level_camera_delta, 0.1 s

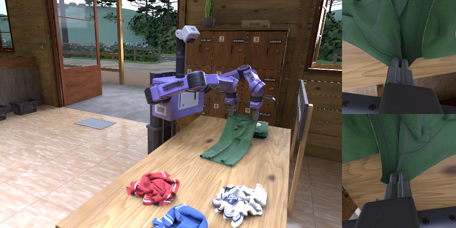R 404 438 1499, 15 97 21, -56 26 -79, 3. L 531 438 1401, 15 97 21, 56 -26 79, 3. Base. Camera 1414, 1 29 96, 100 -2 0

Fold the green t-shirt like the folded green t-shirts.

R503461509506500496503 L504461510506499496503
